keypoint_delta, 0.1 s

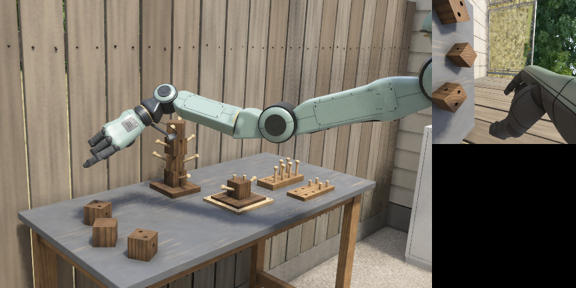R -321 372 1263, -71 67 21, -28 0 -96, 50, tips 19 9 149, 19 104 150, 8 52 89, -13 49 80. Camera 569, 1 24 97, 100 -4 0

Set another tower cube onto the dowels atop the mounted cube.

R500516500501500504498500496i500500500m500500500r500500499
